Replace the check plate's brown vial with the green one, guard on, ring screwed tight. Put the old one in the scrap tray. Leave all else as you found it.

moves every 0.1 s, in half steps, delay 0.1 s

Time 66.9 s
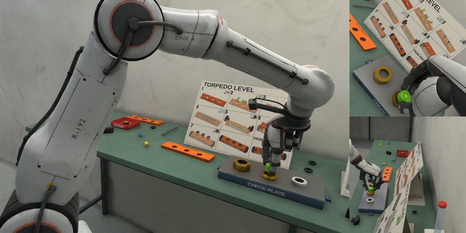C516 R579582416500600500525500597024t521543677i534589677m509589678r486561579l468560572e480493351

R496510498
R496508498
R499508497
R499506497
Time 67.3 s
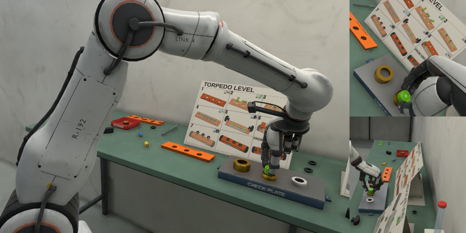C516 R578584416500600500525500597024t521543677i534589677m509589678r486561579l468560572e480493351

R498506499
R498504499
R498504499
Rt501508498
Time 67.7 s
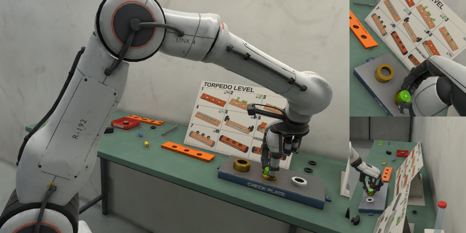C516 R579585416500600500525500597024t521543677i534589677m509589677r486561579l468560572e481493351

Rt502510498i499497499m499495498
Rt502511497i499496499m499494498
R499502497t501512497
hold
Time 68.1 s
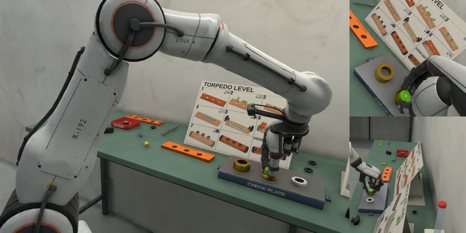C516 R579585416500600500525500597023t522544677i534589677m508588677r486561579l468560572e481493351

hold
R498498499500500500500
hold
hold
hold
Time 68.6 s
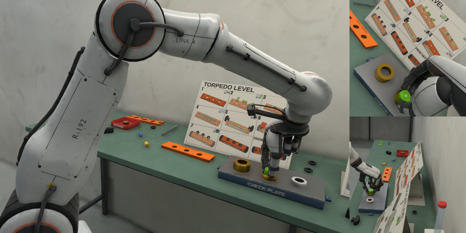C516 R579585416500600500525500597023t522544676i534589678m508588677r486561579l468560572e481493351

R498500499t500507498i500497499m500496499
R499502497t500502500i500499500m500499500
Rt500499500i500501500m500501500
Rt500499500i500502500m500502500
R498498499t500499500i500503500m500503500
R498492499t500498500i500503500m500504501
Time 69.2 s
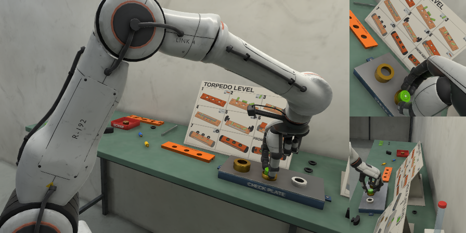C516 R579586416500600500525500597027t522542677i534590678m508589677r486561579l468560572e481493351

R498476499t500493500i500507500m500509501r500499502l500499502
R504462495t500488499i500512500m500512500r500495505l501496504
R533464482500502500500m500511500r500497509l501498505
R561474469t500494500r500499505l501498508
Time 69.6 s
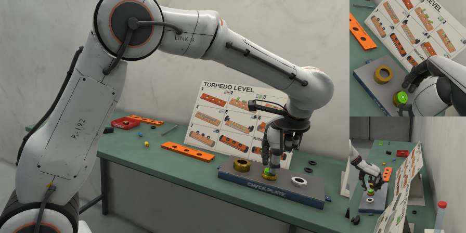C516 R579581416500600500525500597042t521535677i534599678m508598678r486559581l468558574e480492351

R575490462r500500503
R570498464r500500503l501499506
R549510475l501500503
R529514485r500500503l501500502
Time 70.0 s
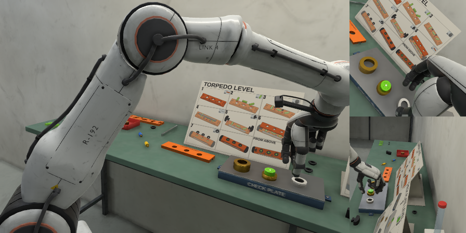C516 R593578409499600500526500597054t521529677i534604678m508604678r486557588l469556582e491498351

R509510495r500500503
R501502498m501500500r500500503l500500501
Rr500500503
hold
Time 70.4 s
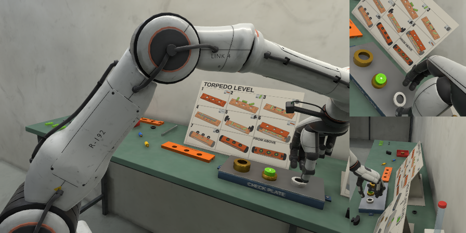C516 R597581407500600500526500597054t521529677i534604678m509604678r486557592l470556584e494500351

R497500501t500503500i500498500m500498500
R497510501t500505500i500496500m500495500
R497522501t500505500
R498530499t500504500i500496500m500495500
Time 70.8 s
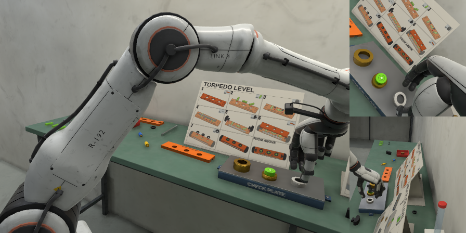C516 R597582407500600500526500597047t522532677i534601678m509601678r486557594l470556585e494500351

R498528499t500504500i500496500m500495500
R498522499t500504500i500496500m500495500
R498516499t500504500i500496500m500495500
Rt500504500i500496500m500495500
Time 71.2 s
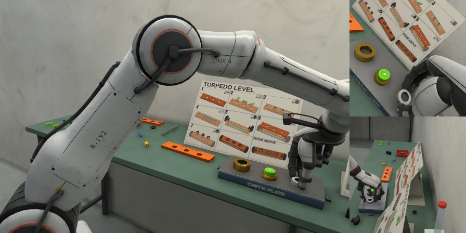C516 R597588407500600500526500597037t522537677i534596678m509595678r486557594l470556585e495501351

Rt500504500i500496500m500499500
Rt500499500i500496500m500501500
Rt500503499i499500500m500499499
Rt500507499i499499500m500496499r500500498l501500498
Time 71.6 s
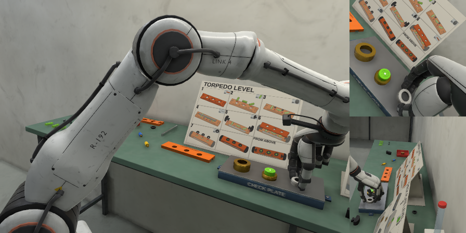C516 R597589407500600500526500597035t522537677i534593678m509594678r486557594l470556585e495501351

Rt500512497i499497499m499494498r500500496l501500496
Rt500513497i500496499r500500496
Ri500495498m500494498r500500496l501501496
R498500499r500500496l501501496
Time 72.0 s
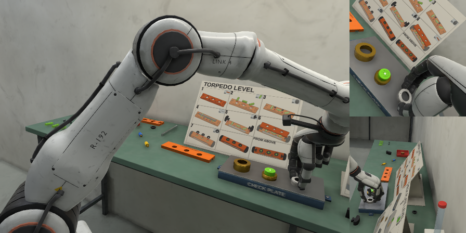C516 R597589407500600500526500597032t522540676i534593678m509593678r486557590l470556581e495501351

R498490499i499495499r500500496
R498478499r499501496l500501497
R498462499r499501496l500501497
R493452501
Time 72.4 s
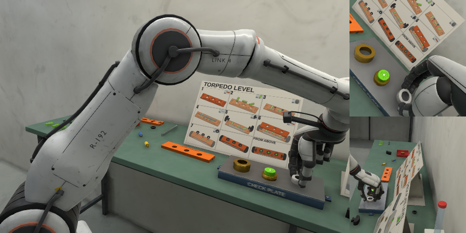C516 R597586407500600500526500597032t521540676i534593678m509593678r486557585l470558576e495501351

R475454510t501511498r500501497l500501497
R455460521
R441478527r500502498l500501498
R435492529
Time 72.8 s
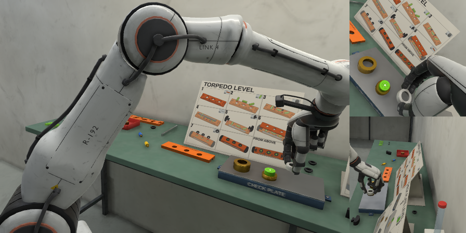C516 R591577411500600500526500597032t522540677i534593678m509593678r486558581l469559573e489497351

R443504527r499502498
R455510521
R474516512
R487518505
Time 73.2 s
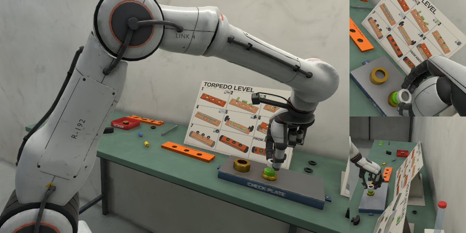C516 R580579416500600500526500597032t522540677i534593678m509593678r486560580l469559572e480493351

R496510500
hold
hold
hold
R496504498
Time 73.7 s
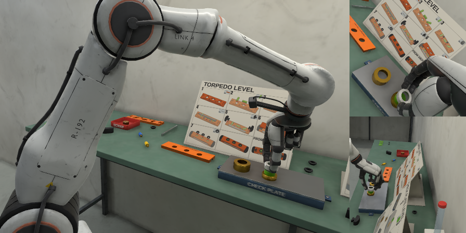C516 R579581416500600500526500597032t522540677i534593678m509593678r485560580l469559572e480492351

R496508498
R496510498
R498508499
R498510499
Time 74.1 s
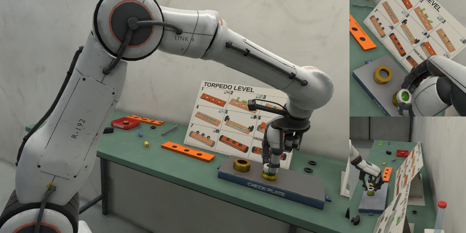C516 R579583416500600500526500597032t522540677i534593678m509593678r485560580l469559572e480492351

R498510499
R498508499
R498504499
R498502499
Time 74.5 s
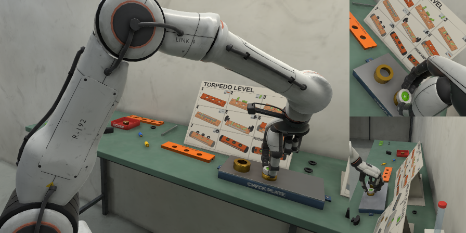C516 R579585416500600500526500597032t522540677i534593678m509593678r485560580l469559572e480493351

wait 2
R498500499500498500500t500505499i500497499m500497499
Rt501500500i500499500m500499500
Rt500499500i500501500m500501500
R499498497t500499500i500502500m500502500
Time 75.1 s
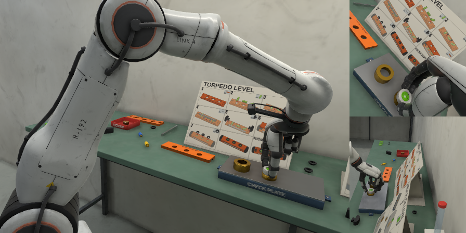C516 R579585416500600500525500597034t522538677i534594678m509593678r485560580l469559572e481493351

R499496497t500498500i500503500m500503500
R499492497t500498500i500503500m500503500
R498476499t500492500i500508500m500508500r500500504l501498503
R495460502t500487500i500513500m500513500r500498505l501496505
R481462513500486500500t500488500i500512500m500512500r501496506l501497508
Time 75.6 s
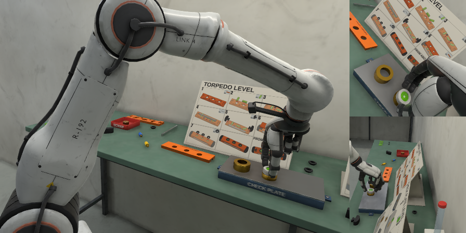C516 R579583416500600500525500597043t522535677i534599678m509598678r486560581l469559573e480493351

R464476525500472500500r500498508l500499504
R454490532500466500500l501500503
R451494534500464500500r500501505l501500502
R451496534499466502500r500500503l501499503
